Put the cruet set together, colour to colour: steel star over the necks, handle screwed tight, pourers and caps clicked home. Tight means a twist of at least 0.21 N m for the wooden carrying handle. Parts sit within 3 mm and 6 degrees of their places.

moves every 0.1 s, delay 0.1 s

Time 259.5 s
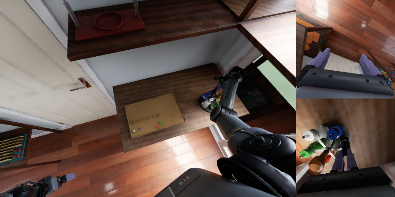C565 R642696359500600500495500600014e592632284 L384674207500600500414500449094e383576140 E469566

R499504498
R498508496
R496511494
R495514493499500500500
R495515493
hold
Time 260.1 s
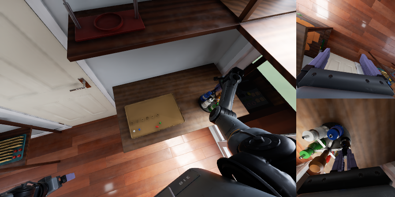C565 R642696359501600501495499600014e591633283 L384674208500600500414500449094e382576140 E469566

R497511495
R498506497
R499501499
R500497501
R501494501
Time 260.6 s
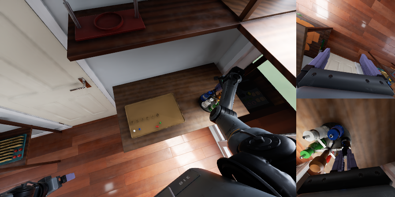C565 R642696359500600500495500600014e591633284 L384674207500600500414500448094e383576140 E469566

R501492501
hold
hold
R500501500
R500503500
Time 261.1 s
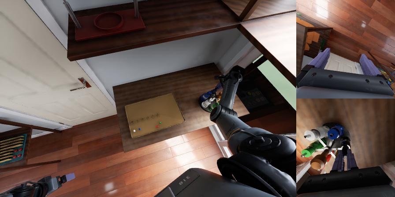C565 R642694359500600500495500600014e592632284 L384674207500600500414500449094e383576140 E469566

R500504500
R500503500500500500512
hold
hold
hold
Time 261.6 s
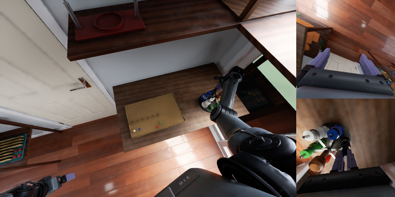C565 R642696359500600500495500600014e592632284 L384674207500600500414500449094e383576140 E469566

hold
hold
hold
hold
R500494500
R499488500500499500500
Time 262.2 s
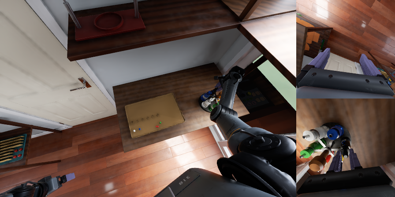C565 R642695359500600500495500600026e592632284 L384674207500600500414500449094e383576140 E469566

R491483499500497500500
R479482497500495500508
R466487491500494500500
R456494484500493500500
R452502477500493500500
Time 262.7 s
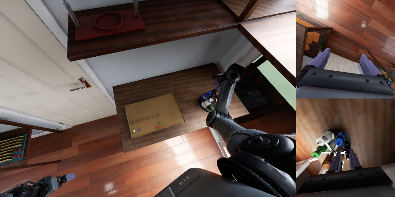C565 R631687357500600500487500599026e587637279 L384674207500600500414500449094e383576140 E469566

R451506475499492500500
R452508474499491501500
R453509473500491501500
R454510472500491500500
R454511473500490500500
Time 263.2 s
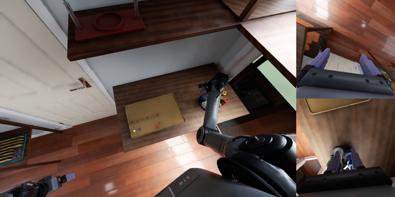C565 R604691343500600501471500596034e575647260 L384674207500600500414500449094e383576140 E469566

R454512474500490501500e480507466
R454512474499490501500e483504467
R454512474499489500500e488502467
R455512475500489500500
R454513474500490500500
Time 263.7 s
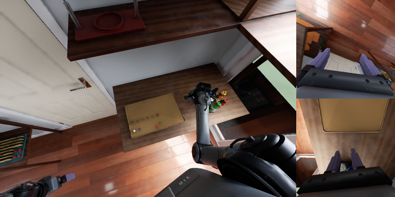C565 R579697328500600500453500588034e566650241 L384674207500600500414500449094e383576140 E469566

R454514474500490500500
R455515474500490501500
R455515475500490501500
R455515474500491500500
R456516474500491500500
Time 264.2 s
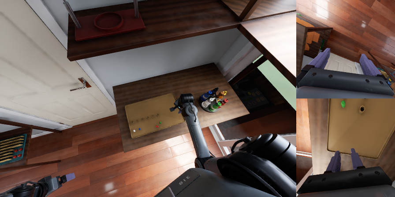C565 R553705314500600500437500577034e567649226 L384674207500600500414500448094e383576140 E469566

R457518474500491501500
R457519474500492501500
R459521475499493500500
R462521478500493500500
R471521484500494501500
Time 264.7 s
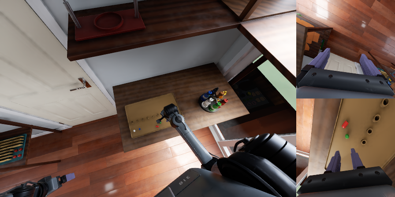C565 R530715300501600500426501567034e574648222 L384674207500600500414500449094e383576140 E469566

R482519490500495501500
R491514496
R498509499
R500506500
hold
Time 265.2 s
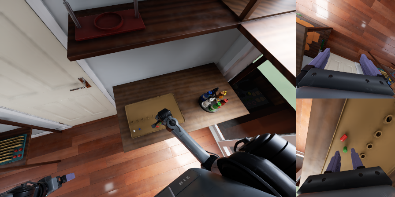C565 R523723296500600500422500562034e575648225 L384674207500600500414500449094e383576140 E469566

R500501500
hold
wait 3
R501503500
R501508499
R500513499
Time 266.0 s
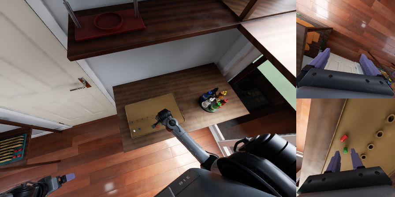C565 R523725296500600500422500562034e574648225 L384674207500600500414500449094e383576140 E469566

R500516500
R500514501
R500509500
R500504500
R500501500
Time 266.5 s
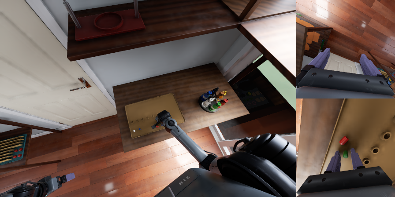C565 R523732296500600500422500562034e573649225 L384674207500600500414500449094e383576140 E469566

hold
R500500500500500500466
hold
hold
hold
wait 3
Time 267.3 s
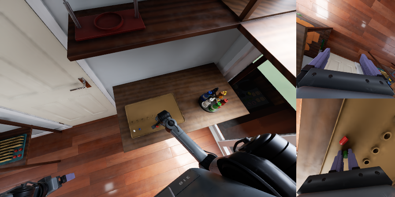C565 R523732296500600500422500562014e573649226 L384674207500600500414500449094e383576140 E469566

hold
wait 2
R500494500
R501487500500501500500
R508478502500504500500
R518471505500506500500
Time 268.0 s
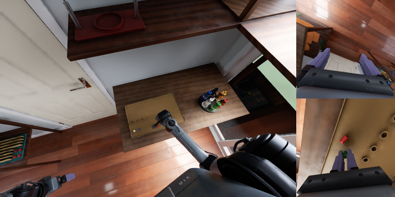C565 R524728296500600500423500563014e573648225 L384674207500600500414500449094e383576140 E469566

R531471508500508500500
R541475511499509500500
R547479512499510500500
R549480514500511499500
R550481514500512499500
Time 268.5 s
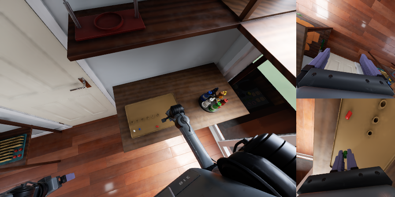C565 R544713302499600500435500576014e572647217 L384674207500600500414500449094e383576140 E469566

R550482514500513499500
R549483513500513499500
R550483514500513500500
R550483514500514500500e485504516
R550483514500514499500
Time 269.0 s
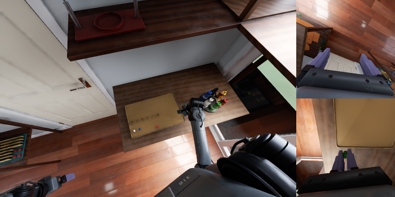C565 R571704309499600500455500589014e563647218 L384674207500600500414500449094e383576140 E469566

R551483514500513499500
R551483514500513499500
R549483513500514500500
R550483514500514500500
R550483514500513499500
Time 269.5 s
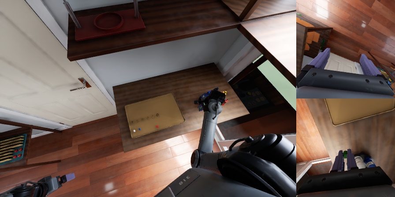C565 R599694316499600500480500598014e563650232 L384674207500600500414500449094e383576140 E469566

R550484514500512499500
R550485513500511500500
R550486514500511500500
R549489513500510499500
R544493512500509499500
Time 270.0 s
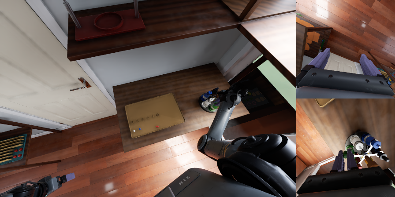C565 R627686323499600500502500600014e575649249 L384674207500600500414500449094e383576140 E469566

R532502508500508499500
R519510505500507499500
R507512502500504500500
R502509501
R500506500
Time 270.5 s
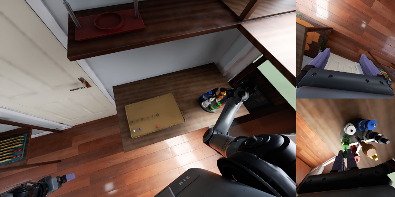C565 R639689327500600500514500599014e583646257 L384674207500600500414500448094e383576140 E469566

R500504499
hold
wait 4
R499501500
R498502501
R498503501
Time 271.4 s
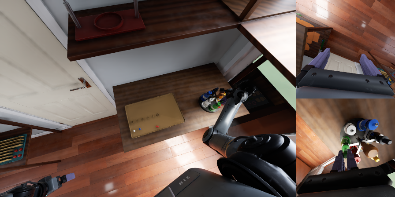C565 R639690326500600500514500599014e582646257 L384674207500600500414500449094e383576140 E469566

R499504500
R500506500
R500506500
R500506500
R500506500
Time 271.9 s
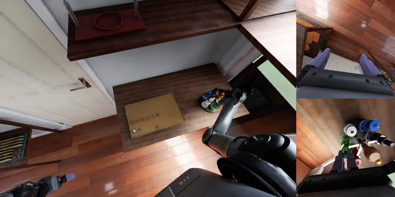C565 R639693327500600500514500599014e582647257 L384674207500600500414500449094e383576140 E469566

R500505500
R500505500
R500505500
hold
hold
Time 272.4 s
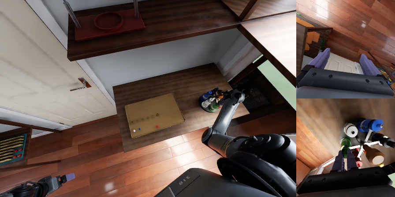C565 R639696327500600500514500599014e581647257 L384674207500600500414500449094e383576140 E469566

hold
R498504498
R497508497
R497512496
R496515495
R495516494
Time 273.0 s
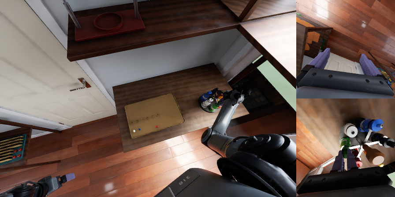C565 R639696327501600501514499599014e581647257 L384674208500600500414500449094e382576140 E469566

hold
R496512496
R497507497
R498502499
R499498500
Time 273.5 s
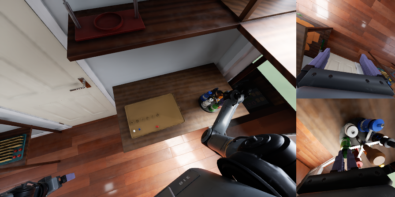C565 R639696326500600500514499599014e581647257 L384674207500600500414500448094e382576140 E469566

R500495500
R501493500
hold
R500498500
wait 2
R499502500
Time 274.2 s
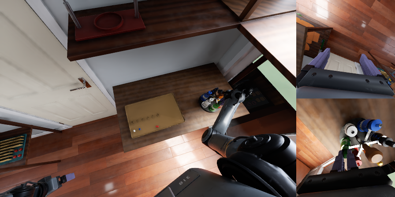C565 R639694326500600500514500599014e581647257 L384674207500600500414500449094e383576140 E469566

R499504500
R500504500
R500503500500500500512
hold
hold
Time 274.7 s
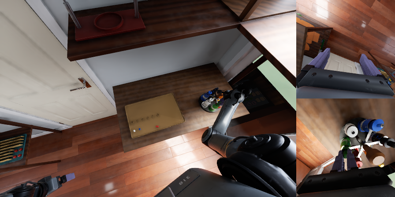C565 R639696326500600500514500599014e581647257 L384674207500600500414500449094e383576140 E469566

hold
hold
hold
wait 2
R500495500
R499488500500499500500
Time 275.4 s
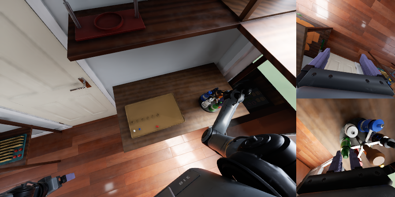C565 R639696326500600500514500599026e581647257 L384674207500600500414500449094e383576140 E469566

R492482501500496500500
R481479501500493500508
R466483498500492500500
R455489495500491500500
R449495491500490501500
